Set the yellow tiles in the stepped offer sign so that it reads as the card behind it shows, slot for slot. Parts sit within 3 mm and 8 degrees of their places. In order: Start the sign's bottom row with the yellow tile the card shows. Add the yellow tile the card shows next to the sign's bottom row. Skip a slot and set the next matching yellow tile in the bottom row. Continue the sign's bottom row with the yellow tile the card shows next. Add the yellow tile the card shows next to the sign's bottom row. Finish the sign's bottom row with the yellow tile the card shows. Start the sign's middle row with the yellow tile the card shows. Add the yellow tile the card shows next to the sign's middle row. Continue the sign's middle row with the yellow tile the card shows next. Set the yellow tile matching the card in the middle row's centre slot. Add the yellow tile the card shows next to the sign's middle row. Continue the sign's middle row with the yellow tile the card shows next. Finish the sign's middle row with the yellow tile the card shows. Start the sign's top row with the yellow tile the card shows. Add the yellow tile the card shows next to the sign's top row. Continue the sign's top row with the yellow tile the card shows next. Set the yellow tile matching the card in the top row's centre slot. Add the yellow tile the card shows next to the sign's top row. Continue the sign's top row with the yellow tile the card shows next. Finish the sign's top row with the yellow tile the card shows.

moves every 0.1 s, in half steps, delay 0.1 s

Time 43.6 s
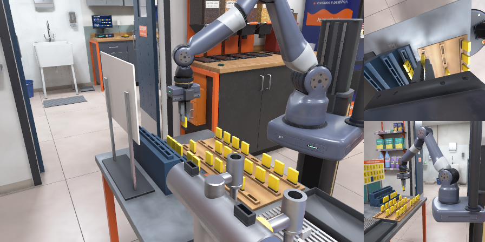C521 R501589495500600501588500548007e570480503

R427500477
R450544478
R475562486
R494558492
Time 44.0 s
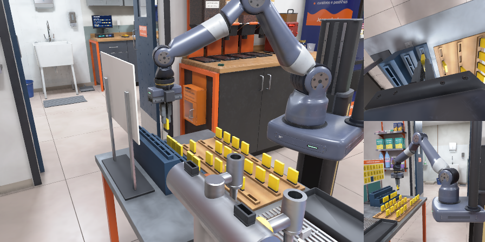C521 R486592490500600501588500548007e559489500

R501540496
R502522499
R502508500
hold
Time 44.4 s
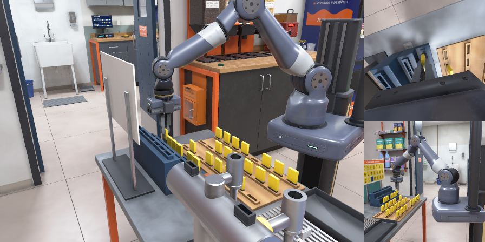C521 R486600489499600500588500548007e555493499

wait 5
R501498502
hold
hold
hold
R502502500
R504506501
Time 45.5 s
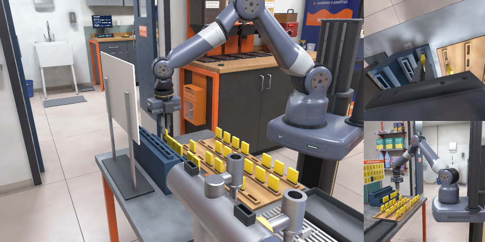C521 R486600489499600500588500548007e555493499

R504510501
R502512500
R500516500
R500516500
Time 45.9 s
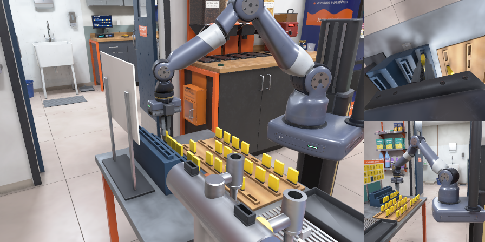C521 R486602489499600500588500548007e554494499

R502510500500500502500
R502502500
hold
hold
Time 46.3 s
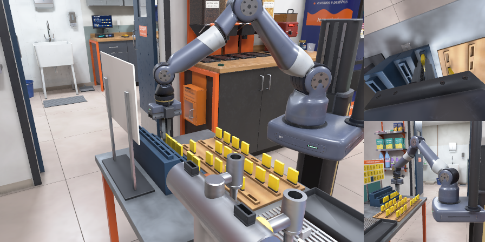C521 R486604489499600500588501548007e553495499

R502500500500500500513
hold
hold
hold
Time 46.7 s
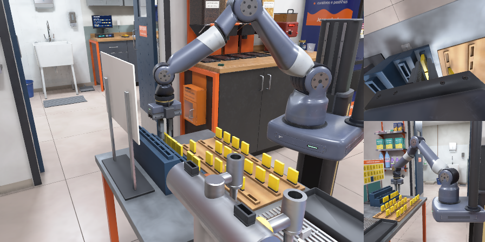C521 R486605489499600500588501548020e553495499

R500486502
R500464502
R510444492
R528432478
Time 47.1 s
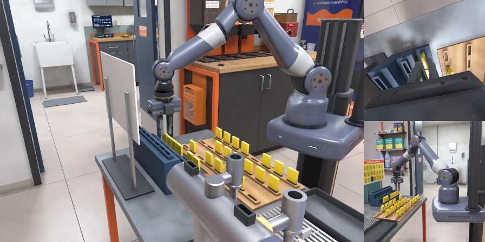C521 R486600489499600500588501548020e555493499

R548446462
R569476444
R579500436
R581508433
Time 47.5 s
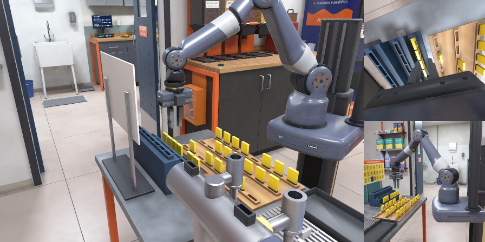C521 R495591481499600500588501548020e564485496

R581510433
R581508435
R581508433
R581510435
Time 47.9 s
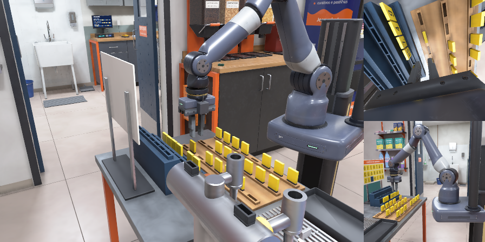C521 R515593464498600500588501548020e574480490

R579510434500500498500
R581508435
R581508435
R579510436
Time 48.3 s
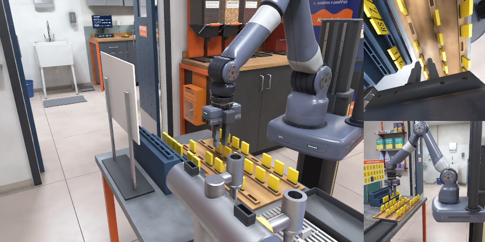C521 R530595451499600501588501548020e582477483

R581510435
R581510435
R579510436
R575510435
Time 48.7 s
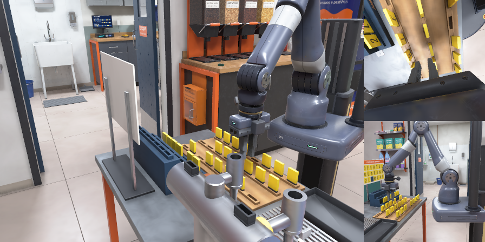C521 R550598434499600501588501548020e589477476

R567510444
R553510457
R537508472
R520508484
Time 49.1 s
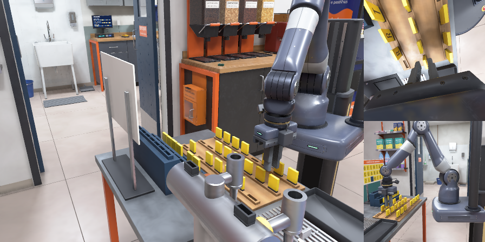C521 R563601423499600501588501548020e594478469

R508506494
R502502499
hold
hold
hold
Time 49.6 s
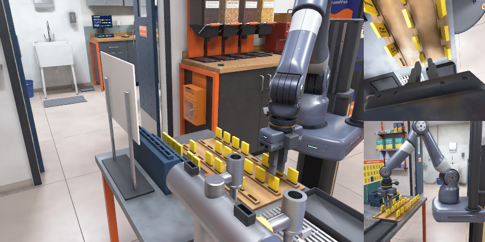C521 R565602421499600500588501548020e595479467

hold
hold
R498498501
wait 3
R498504500
R495510495
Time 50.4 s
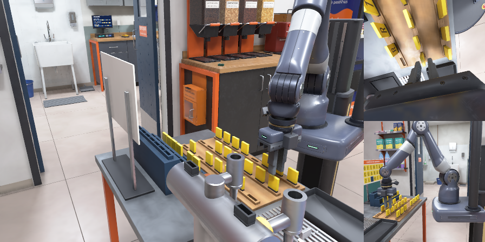C521 R565602421499600500588501548020e595479467

R495520495
R498526500
R500526502
R501520502
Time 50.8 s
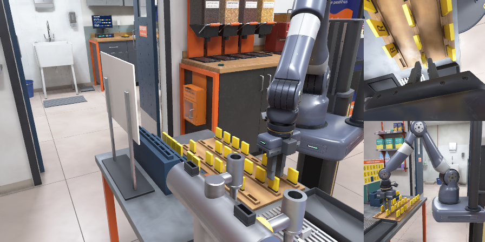C521 R564605420499600500588501548020e593481464

R501512502
hold
R500498502
hold
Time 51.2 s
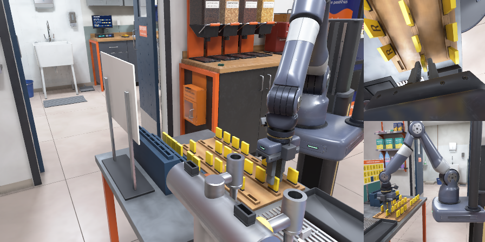C521 R564609420499600500587501548020e592483463

R500498502500500500480
hold
hold
hold
hold
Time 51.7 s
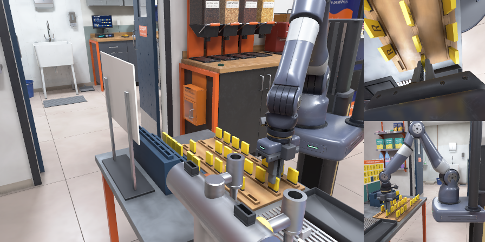C521 R564609420499600500588501548007e592482463

hold
R501476502
R500450502
R491430504
R476422507
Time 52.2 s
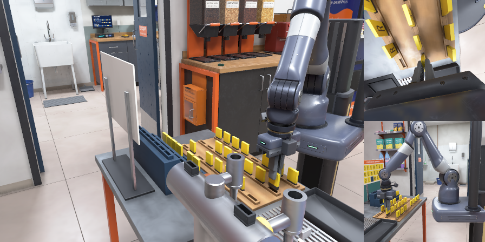C521 R564604420499600500588501548007e594480466

R447440514
R419464520
R404484525
R399492526
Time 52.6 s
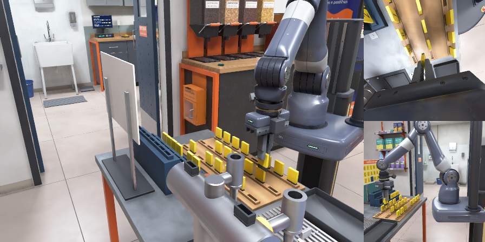C521 R553591423499600500588500548007e593477473

R401496526
R399496526
R401498526
R404498525
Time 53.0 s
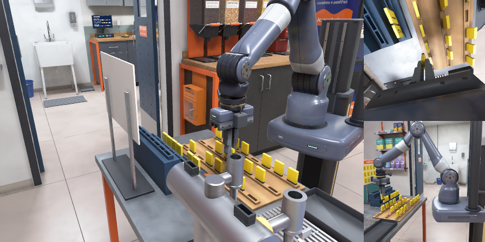C521 R531589428500600500588500548007e582481474

R402496524
R408496524
R426500520
R443502515
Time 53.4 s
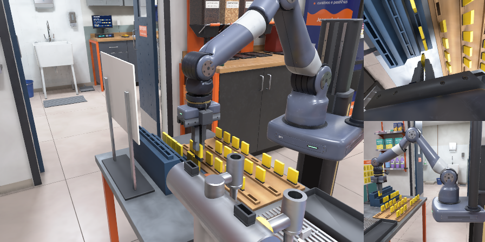C521 R510589434500600501588500548007e571487474

R465504508
R483504504
R493502503
hold
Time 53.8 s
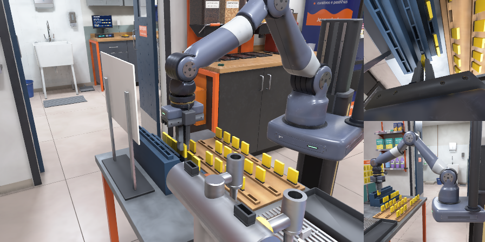C521 R501590436499600501588500548007e565492474

hold
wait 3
R504498501
hold
hold
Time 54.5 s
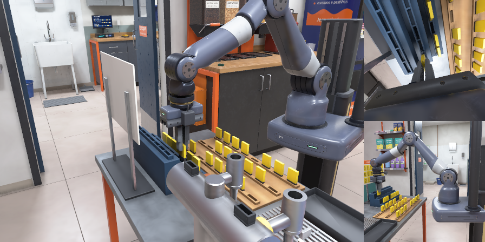C521 R501590436499600501588500548007e565492474

hold
R500502502
R500506502
R500510502
R501512502
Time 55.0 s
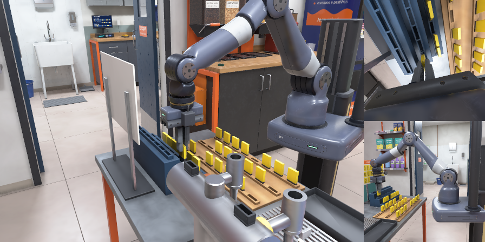C521 R501591436499600501588500548007e565492474

R501514502
R501516502
hold
R502502500
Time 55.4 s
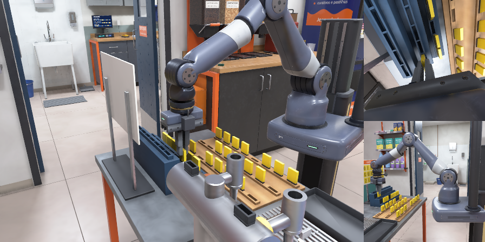C521 R501594436499600501588500548007e564493474

hold
hold
R501500502500500500513
hold
hold
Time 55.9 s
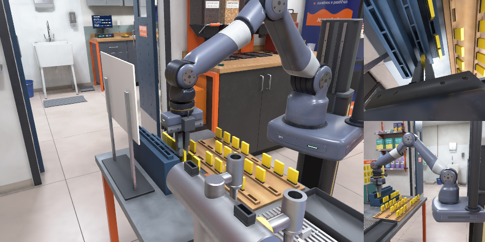C521 R501595436499600501588500548007e564493474

hold
R500486500
R500464500
R507444514
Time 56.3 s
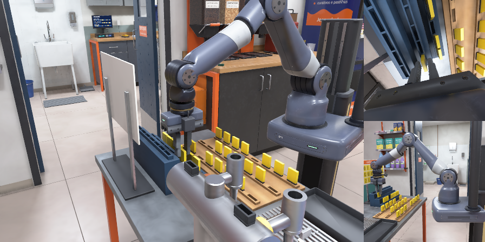C521 R501594436499600501588500548020e564493474

R518436535
R529454560
R539490581
R544514594
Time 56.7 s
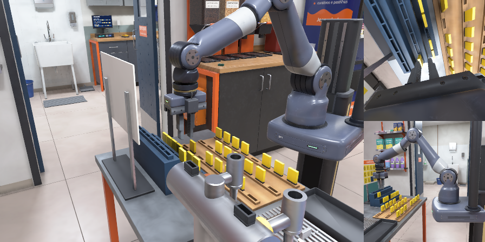C521 R505583443499600501588501548020e570485480

R547522597
R548522595
R548522595
R546522593
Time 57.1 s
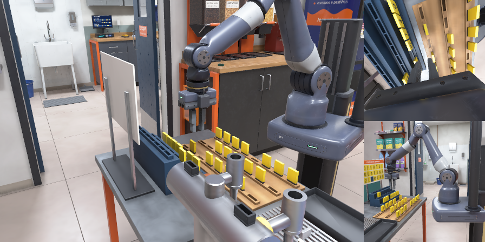C521 R513586461499600501588501548020e577478490

R546522595500500500500
R546522593
R546522595
R544522592
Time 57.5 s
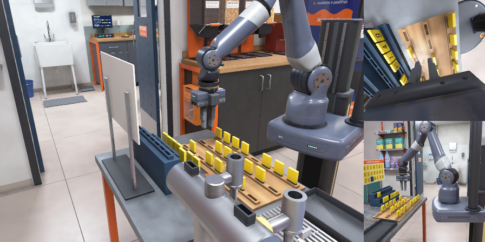C521 R524592484499600500588501548020e583473499

R543524590
R539524579
R531524561
R520522539
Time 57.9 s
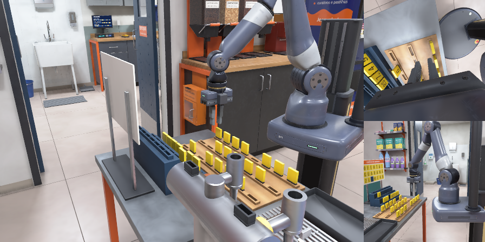C521 R534598503499600500588501548020e585472506

R510518521
R504510507
R501504502
hold
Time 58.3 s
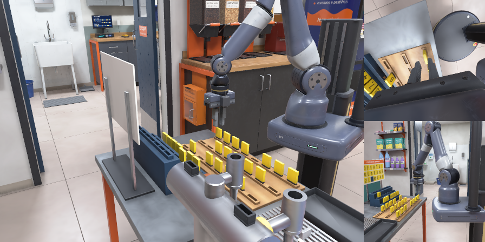C521 R537601509499600500587501548020e584472508

hold
hold
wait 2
R499500498
hold
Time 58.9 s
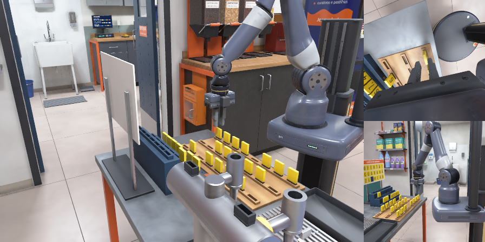C521 R537602509499600500588500548020e584472508

hold
hold
R503502505
R506508510
R506518508
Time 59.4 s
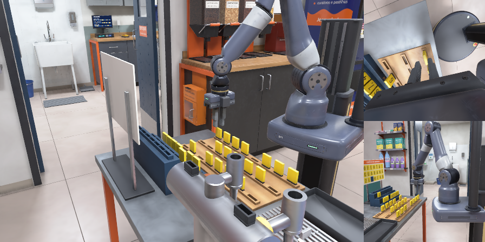C521 R537602509499600500587500548020e583473508

R503528503
R500528500
R500520500
R502510500
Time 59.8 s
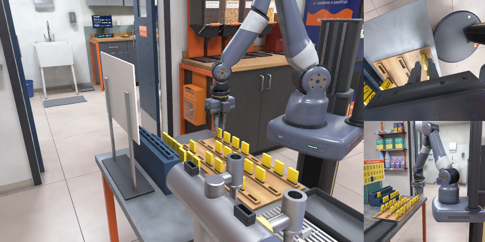C521 R537607510499600500587500548020e579475509

hold
R500500500
hold
R500500500500500500480
hold
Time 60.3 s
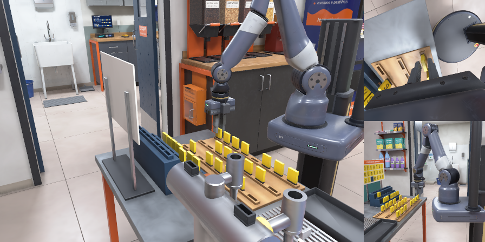C521 R537609510499600500587500548020e577475509

hold
hold
hold
hold
R500474498
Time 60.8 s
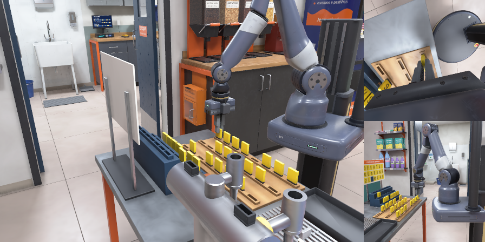C521 R537609510499600500587500548007e577475509

R496452493
R479448466
R462460436
R450470416
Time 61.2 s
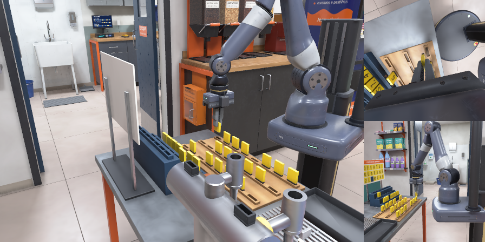C521 R535601507499600501588501548007e583473507

R445478409
R444482407
R444484407
R444484407
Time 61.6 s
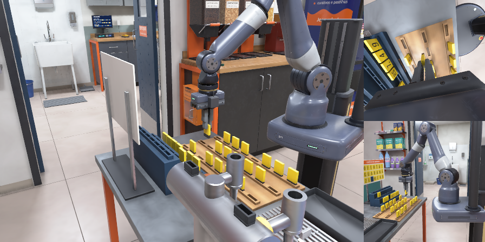C521 R522595485499600501588500548007e580475499

R445484409
R443482409
R444482407
R447484412
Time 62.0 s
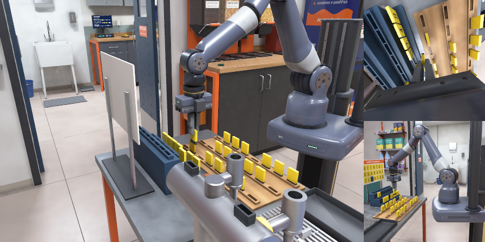C521 R509591464499600501588500548007e573480490

R448486414
R457492428
R468500445
R481506469
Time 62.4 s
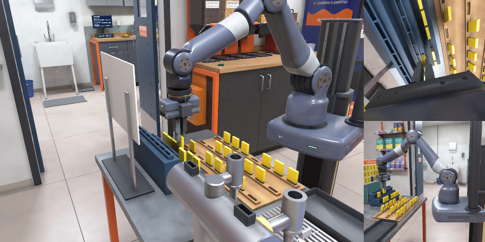C521 R499589447499600501588500548007e566488481

R493508486
R499504496
hold
hold
